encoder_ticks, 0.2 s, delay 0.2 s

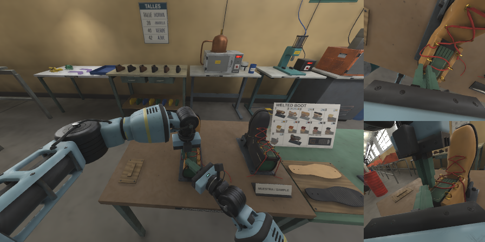R joints 21 17 -34 113 -146 22 -15, 471 1 147, 70 71 -7, 71 -70 -1, 0. L joints 98 12 -88 81 -99 89 -100, 503 14 152, 0 0 -100, 20 -98 0, 9. Torso joints 478. Base. Camera 150 6 614, 80 6 -60, 7 -100 0
2292,2239,1661,3338,389,2300,1873,0,3160,2182,1051,2965,926,3059,913,9,478,0,0,2048

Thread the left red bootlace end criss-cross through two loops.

2252,2260,1671,3403,380,2346,1878,0,3171,2183,1058,2969,935,3070,916,10,478,0,0,2048
